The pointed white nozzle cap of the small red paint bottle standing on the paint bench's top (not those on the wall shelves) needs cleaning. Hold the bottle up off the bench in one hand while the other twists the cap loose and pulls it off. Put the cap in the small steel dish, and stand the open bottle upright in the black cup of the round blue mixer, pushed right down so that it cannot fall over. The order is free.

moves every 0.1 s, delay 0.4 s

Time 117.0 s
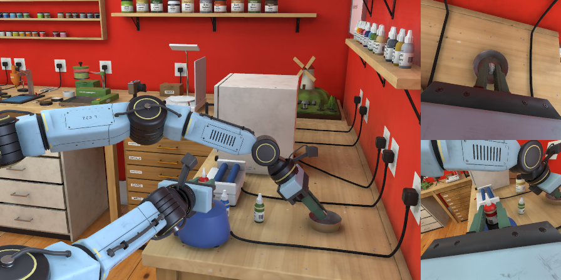C517 R499592467538512592593500462023e438581355 L572619476567572482474500403014e462562490

R500504500 L501503501
hold
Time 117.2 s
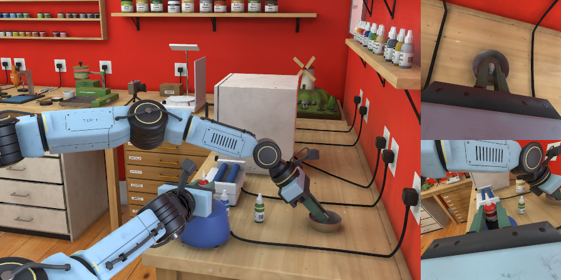C517 R499594467538510592593499462023e436586355 L572620475567572482474500403014e463564488

hold
hold
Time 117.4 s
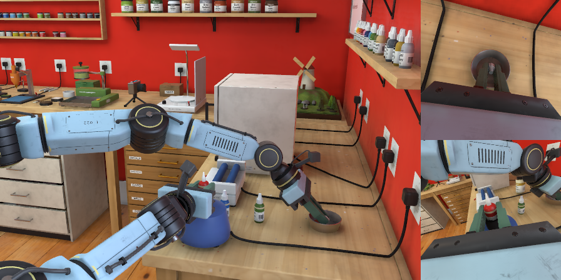C517 R499594467538510592593499462023e436588355 L573622475567572482474500403014e463566487

R500502500499500501512 L501500500500500500510
R500500500499500501520 L501500500500500500509
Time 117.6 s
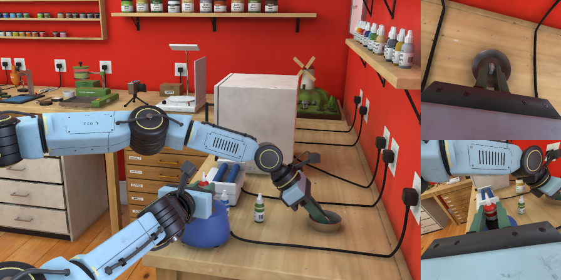C517 R499594467538509592593499462023e436588355 L573622475567572482474500403014e463567486

hold
L499500500
hold
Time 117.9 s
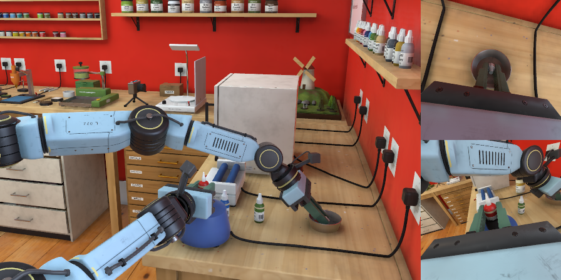C517 R499594467538509592593499462023e436588355 L573622475567572482474500403014e463567486

R499499499 L500499501
R497498492 L496492501
